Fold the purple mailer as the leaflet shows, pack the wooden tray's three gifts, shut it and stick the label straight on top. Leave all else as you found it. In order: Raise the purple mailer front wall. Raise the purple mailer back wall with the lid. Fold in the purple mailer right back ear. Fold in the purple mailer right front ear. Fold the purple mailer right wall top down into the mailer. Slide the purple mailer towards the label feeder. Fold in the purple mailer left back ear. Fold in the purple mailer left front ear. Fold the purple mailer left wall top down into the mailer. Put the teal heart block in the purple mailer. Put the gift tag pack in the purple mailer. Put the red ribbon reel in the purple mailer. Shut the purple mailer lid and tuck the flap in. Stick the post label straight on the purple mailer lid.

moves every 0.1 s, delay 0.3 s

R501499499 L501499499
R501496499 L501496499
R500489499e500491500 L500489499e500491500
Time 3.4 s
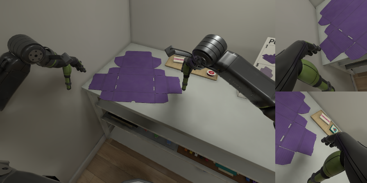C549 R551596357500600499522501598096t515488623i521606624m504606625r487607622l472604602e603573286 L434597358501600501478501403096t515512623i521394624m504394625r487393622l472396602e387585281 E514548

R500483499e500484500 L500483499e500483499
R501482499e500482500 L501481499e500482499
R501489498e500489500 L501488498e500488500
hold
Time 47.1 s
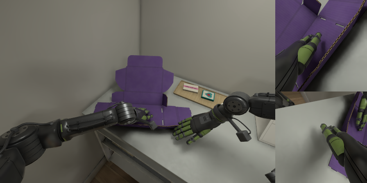C545 R570633322525597498403525506029t556604575i527643597m505654602r483645598l460623585e629551277 L503643338496600492458491410030t555396574i527357597m504347602r483355598l460377585e424587288 E485544

R482495526501501503500
R480497524r498501498
R480503523m498501498r500502498
R479509521500500500500
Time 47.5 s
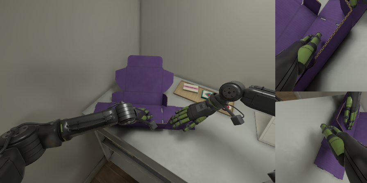C545 R565631333518598499402518506029t556604575i527643597m506653603r483643600l460623585e626571280 L503643338496600492458491410030t555396574i527357597m504346602r483355598l460377585e424587288 E485544

R478512516m498502497
R477513511m499502498
R476513502m500501500
R477513495i500501499m501500501
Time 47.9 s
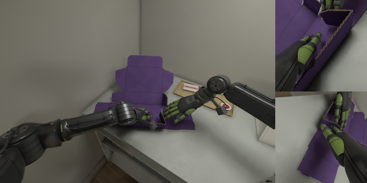C545 R556633342517599499402517507029t556604575i527643597m504653602r482645597l460623585e617585288 L503643338496600493458491410030t555396574i527357597m504347602r483355598l460377585e424587288 E485544

R486509495m501499501
R498503499
R513495505m500499501 Lt499499500
R525490509m500500499 Lt501500500
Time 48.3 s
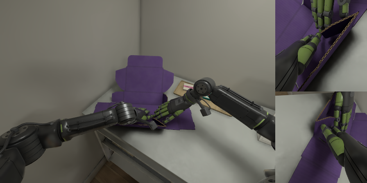C545 R546638342518598499402518507030t556604575i527643597m504654602r482645597l460623585e613591290 L503643338496600493458492410030t555396574i527357597m504347602r483355598l460377585e424587288 E485544

R529490500
R528491488m500501499
R529491484
R530490485
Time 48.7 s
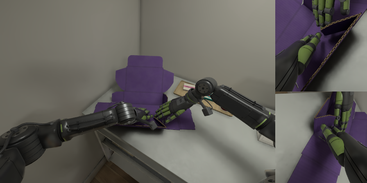C545 R553636344517599499402517507029t556604574i526644596m504653603r482645597l460623585e617586288 L503643338496600493458491410029t556396574i527357597m504347602r483355598l460377585e424587288 E485544

R534483495499503498500
R536474505499507497500
R526462509500511500500
R511456511500514504500
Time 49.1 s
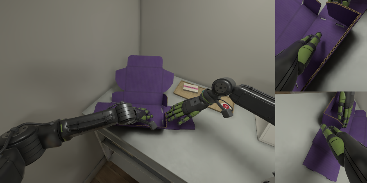C545 R567631338518598499402518507030t556604574i527644596m504654602r482645597l460623585e626571280 L503643338496600493458491410030t556396574i527357597m504347602r483355598l460377585e424587288 E485544

R491473518502514510500
R477495526505514515500
R471507529507514517500
R472508528507512517500e495526505
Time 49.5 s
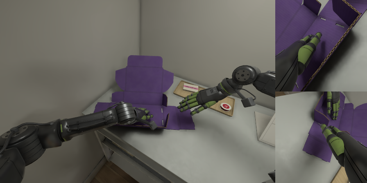C545 R575615343514599497404515525030t556604574i527644596m504654602r482645597l460623585e629557278 L503643338496600493458491410030t556396574i527357597m504347602r483355598l460377585e424587288 E485544

R482505517504507511500
hold
hold
hold
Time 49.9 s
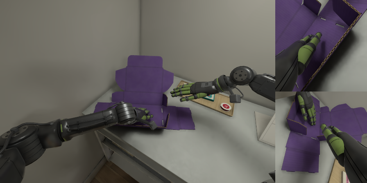C545 R563618354490599505410489542030t556604574i527644596m504654602r482645597l460623585e627567279 L503643338496600493458491410030t556396574i527357597m504347602r483355598l460377585e424587288 E485544

R499500501i500499501
Rt510492504i498495506m500492508r500498502
Rt522467520i493484515m499458523r501480515l501492508
Rt514438538i491473521m500411510r504428519l505460520
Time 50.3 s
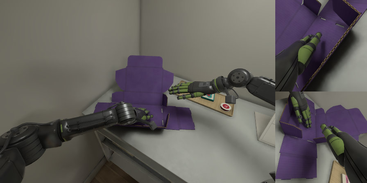C545 R562618354489599505411487543030t556604574i527644597m504654602r482645597l460623585e627567279 L503643338496600493458491410030t556396574i527357597m504347602r483355598l460377585e424587288 E485544

Rt479417543i492474517m502407469r507403484l515426502
Rt441417529i495478512m503441453r506428454l517430467
Rt451448511r503471453l505461459
Rt469473499r501496477l506492473
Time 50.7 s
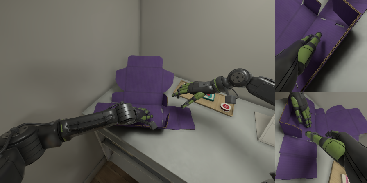C545 R562618354489599505411488543031t571543613i518618618m504562611r486569614l473578604e627567279 L503643338496600493458491410030t556396574i527357597m504347602r483355598l460377585e424587288 E485544

Rt488489497m500499494l504500494
R500502501t494505500i500494502l502501496 Lm507525520
R506510500t497514500i500489502m500500497
R512519499t499514499i500488501
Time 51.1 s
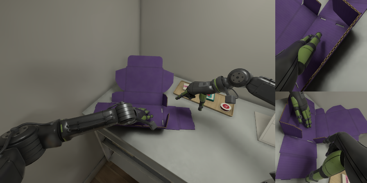C545 R562618354489599505411488543070t518489624i515605624m506543577r490540567l478538562e627567279 L503643338496600493458491410030t556396574i527357597m504347602r483355598l460377585e424587288 E485544

R513522499t499510493i500489496
R512522500t500511487i500490491 Lm507524520
R508519500t501510485i501488483
R504517501t500505491i501491486
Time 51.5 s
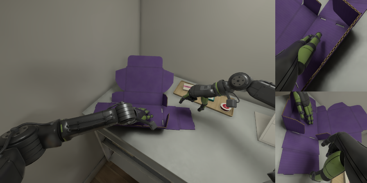C545 R567625354489599505411487543046t515505622i515590625m506543574r490540566l479539560e628567278 L503643338496600493458492410030t556396574i527357597m504347602r483355598l460377585e424587288 E485544

R501515501t500503495i500497493
R500514501t499502499i499500501
R500514501t500506498i500496500m500500498r500500498l500500498
R500514501t500501500i500498499m500500499r500500499l500499500
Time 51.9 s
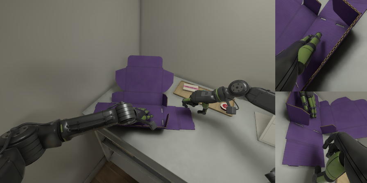C545 R569632353489599505411487543030t516515608i516578608m506543574r490540566l479539560e627570277 L503643338496600493458491410030t556396574i527357597m504347602r483355598l460377585e424587288 E485544

R499513501t501505499i501495497m500500498r500500498l500500499 Lm507524519
R499513501t500498500i500502499m500500501r500500501l500500501
R500512501
R499511501
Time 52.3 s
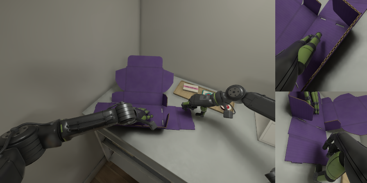C545 R569639353489599505411487543025t516519607i516575608m506543573r490540565l478539559e626575277 L503643338496600493458491410030t556396574i527357597m504347602r483355598l460377585e424587288 E485544

R499508500 Lm506524519
R499505500
R500505501
R499505501 Lm506524520
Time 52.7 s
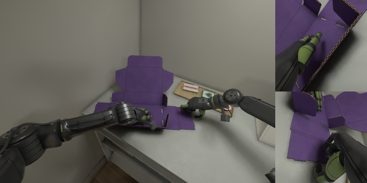C545 R569643353489599505411488543028t516517607i516577607m506543574r490540566l478539559e625578277 L503643338496600493458492410029t556396574i527357597m505347602r483355598l460377585e424587288 E485544

hold
hold
R496503501
R493504502t500499500
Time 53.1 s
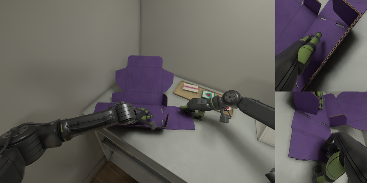C545 R569645354489599505411488543028t515517607i516577607m506543574r490540566l478539559e625579277 L503643338496600492458491410030t556396574i527357597m504346602r483355598l460377585e424587288 E485544

R491504501
R490504501t501499500
R489504501
R489504500t502500500
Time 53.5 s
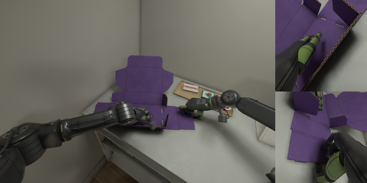C545 R567645354489599506411488543029t515516607i516577607m506543574r490540566l478539559e624580278 L503643338496600492458491410030t556396574i527357597m504346601r483355598l460377585e424587289 E485544

hold
R493505500t503502499
Lm508524520
Rt504503499
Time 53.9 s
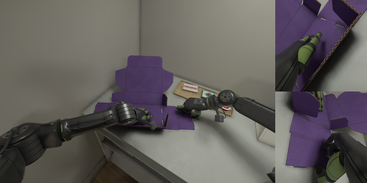C544 R565644354490599506410488543031t514514607i516577607m506543574r490540566l478539559e623581279 L503643338495600492458491410030t556396574i527357597m503347602r483355598l460377585e424587289 E485544

R493504500
R492503499500497502500t505504499
R491500498500493503500 Lm508525520
R488498498500493503500t505505498
R486495499500495503500
